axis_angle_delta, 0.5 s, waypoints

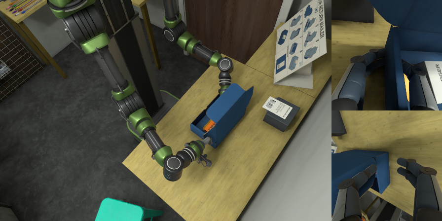R 591 -197 921, 9 54 -83, -2 -84 -55, 43, tips 0 -30 145, 12 30 147, -12 30 147. L 584 98 841, 77 -18 -62, -14 -98 10, 3, tips 0 12 144, 12 -8 146, -12 -8 144. Base. Camera 798 -505 1913, -42 30 -86, 75 64 -14

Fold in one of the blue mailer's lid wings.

right position: -1.5 6.4 1.0; rotation: -0.21 -0.73 -0.65 29.4; gripper: 4.7; thumb: 0.0 -0.4 0.1; index: 0.0 0.0 0.0; middle: 0.0 0.0 0.0
left position: -0.4 0.2 -0.8; rotation: -0.47 0.78 -0.41 0.4; gripper: 0.0; thumb: 0.0 -3.0 -1.8; index: 0.0 2.4 -1.3; middle: 0.0 2.0 -1.0
base: 0.0 0.0 0.0
